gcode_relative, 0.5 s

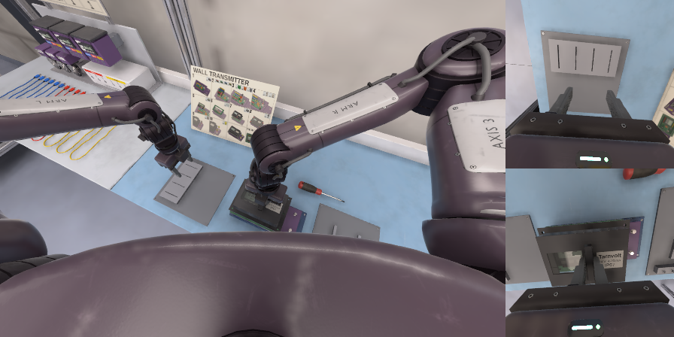R 311 -36 145, 0 0 -100, -42 -91 0, 14. L 447 265 135, 0 0 -100, 91 -41 0, 64. Base. Head 0 60. Camera 122 2 692, 49 0 -87, 0 -100 0

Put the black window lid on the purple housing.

T1 G91 G1 X0.3 Y-0.2 Z-24.1 A0.0 B-0.3 C0.2 S0.0
